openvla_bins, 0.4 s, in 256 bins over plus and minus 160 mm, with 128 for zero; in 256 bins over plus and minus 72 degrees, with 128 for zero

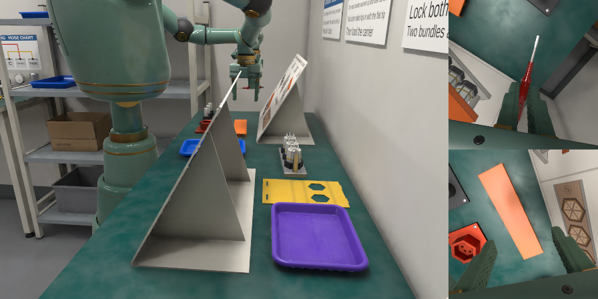R 78 -192 1246, 0 94 33, 96 8 -25, 70. L 119 -278 1475, 0 94 33, -25 -32 91, 12. Base. Camera 360, -1 -94 -33

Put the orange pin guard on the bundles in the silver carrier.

120 114 174 127 113 123 163 128 128 128 128 127 128 0 128 128 128
